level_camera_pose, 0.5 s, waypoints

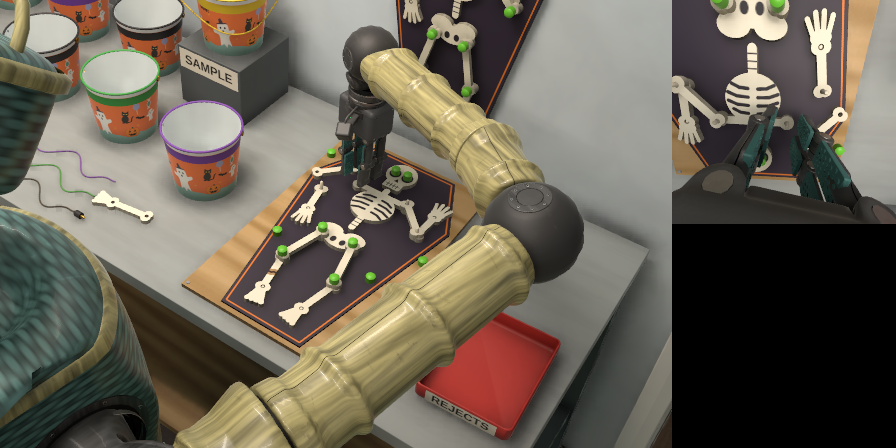R 91 997 1152, 0 100 -1, -67 1 74, 28. Camera 1057, 3 70 71, 100 -5 0
R523749538500600499433501574028

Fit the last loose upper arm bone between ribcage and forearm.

R512753548500600500475500597028
